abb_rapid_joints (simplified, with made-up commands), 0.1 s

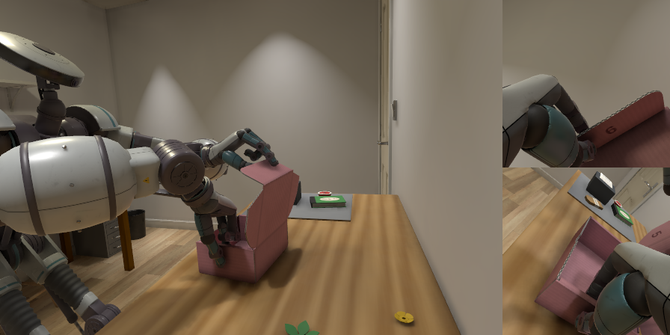R joints 113 50 -82 101 100 -56 -37, 749 -127 52, 12 -1 -99, 17 99 1, 0, tips 21 44 153, 25 69 154, 9 56 79. L joints 101 38 -75 120 -17 -71 81, 825 5 231, 85 -10 -52, -51 7 -86, 0, tips 22 -50 152, 25 -75 155, 9 -56 79. Torso joints 364. Base. Camera 1033 -727 351, -32 93 -16, 95 32 -6
T_ROB_R: MoveAbsJ [112.5,50.5,-82.3,101.0,100.0,-56.3,-37.2], v10, fine, tool0;
T_ROB_R: g_MoveTo 0.0;
T_ROB_R: Set_thumb [21.4,44.0,153.1];
T_ROB_R: Set_index [24.7,68.7,153.8];
T_ROB_R: Set_middle [9.2,56.2,78.5];
T_ROB_L: MoveAbsJ [100.9,37.9,-74.8,119.9,-16.6,-70.9,81.4], v10, fine, tool0;
T_ROB_L: g_MoveTo 0.0;
T_ROB_L: Set_thumb [22.4,-50.5,151.6];
T_ROB_L: Set_index [25.0,-74.6,155.0];
T_ROB_L: Set_middle [8.8,-55.7,78.7];
Set_torso [364.3];
Set_base [0.0,0.0,0.0];

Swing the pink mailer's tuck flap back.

T_ROB_R: MoveAbsJ [112.6,50.5,-82.3,100.9,100.0,-56.4,-37.2], v10, fine, tool0;
T_ROB_R: Set_thumb [21.6,55.2,149.9];
T_ROB_R: Set_index [26.7,56.8,149.5];
T_ROB_R: Set_middle [9.1,55.6,78.5];
T_ROB_L: MoveAbsJ [105.9,38.6,-72.2,124.5,-2.1,-76.7,75.9], v300, fine, tool0;
T_ROB_L: Set_thumb [22.4,-46.5,151.6];
T_ROB_L: Set_index [25.0,-78.6,155.0];
T_ROB_L: Set_middle [8.8,-55.7,78.6];
Set_base [0.0,-0.1,0.0];
